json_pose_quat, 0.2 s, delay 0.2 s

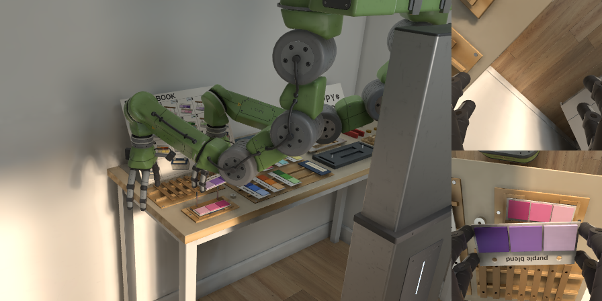R 424 177 90, 1 -1 -100, -16 99 -1, 116, tips 18 -67 147, 18 65 147, -18 65 147, -18 -66 147. L 454 400 91, -1 0 -100, -73 69 0, 126, tips 18 72 146, 18 -72 146, -18 -71 147, -18 71 147. Base. Camera -585 902 711, 73 -56 -39, -59 -81 4
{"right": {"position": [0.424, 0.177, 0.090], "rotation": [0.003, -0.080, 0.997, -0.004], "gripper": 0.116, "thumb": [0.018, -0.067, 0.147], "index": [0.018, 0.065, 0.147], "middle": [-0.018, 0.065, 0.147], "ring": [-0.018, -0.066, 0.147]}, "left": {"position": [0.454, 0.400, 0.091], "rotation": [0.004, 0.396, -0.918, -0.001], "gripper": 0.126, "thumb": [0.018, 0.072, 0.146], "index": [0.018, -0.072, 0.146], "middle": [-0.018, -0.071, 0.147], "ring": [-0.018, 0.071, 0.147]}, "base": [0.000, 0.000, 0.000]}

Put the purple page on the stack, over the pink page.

{"right": {"position": [0.411, 0.198, 0.072], "rotation": [0.001, -0.012, 1.000, 0.000], "gripper": 0.101, "thumb": [0.018, -0.062, 0.148], "index": [0.018, 0.057, 0.149], "middle": [-0.018, 0.057, 0.149], "ring": [-0.018, -0.056, 0.149]}, "left": {"rotation": [0.003, 0.395, -0.919, -0.002], "index": [0.018, -0.072, 0.147], "middle": [-0.018, -0.071, 0.146], "ring": [-0.018, 0.071, 0.146]}}
